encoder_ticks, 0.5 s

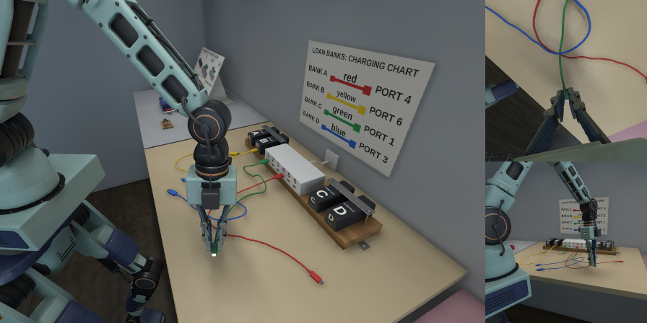R joints -11 31 -15 111 0 41 83, 473 -48 917, -5 -14 -99, 99 9 -6, 11. Torso joints 380. Base. Camera 573 -384 1368, -7 82 -56, 100 7 -3
1919,2406,1874,3313,2043,2512,2992,11,380,0,0,2048

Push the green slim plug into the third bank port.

2102,2403,1999,3273,2026,2492,2563,0,380,0,0,2048
